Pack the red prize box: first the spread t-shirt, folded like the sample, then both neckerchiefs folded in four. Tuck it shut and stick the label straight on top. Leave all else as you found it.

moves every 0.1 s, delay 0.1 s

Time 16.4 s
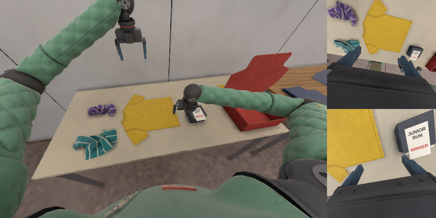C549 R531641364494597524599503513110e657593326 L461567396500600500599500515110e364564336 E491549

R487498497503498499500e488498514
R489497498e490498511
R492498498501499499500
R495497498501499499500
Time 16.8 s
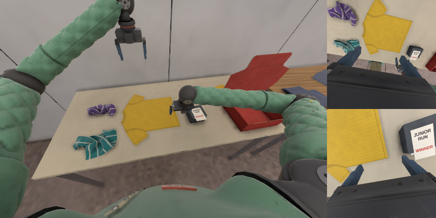C549 R526640363495596528599501515110e653591331 L461567396500600500599500515110e364564336 E491549

R497498498
hold
hold
hold
hold
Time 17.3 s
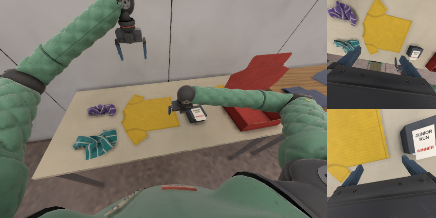C549 R524640363495596529599500516110e651592332 L461567396500600500599500515110e364564336 E491549

R498499498
R498498497
hold
hold
R499500499501500500460 L499504495501500500460e495495497
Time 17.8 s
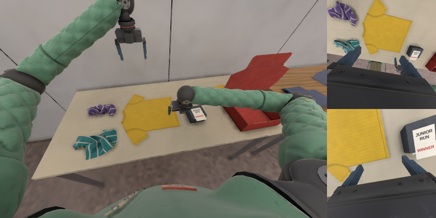C549 R524640363495596529599500516110e651592333 L461567396500600500599500515110e364564336 E491549

R499502499501500500460 L499511490501500500460e488488493
R499504499500500500460 L497519485502500500460e483485489
R499505499500500500460 L497526481503500500460e480484486
R499506499500500500460e499501500 L497531477503500500470e478478484
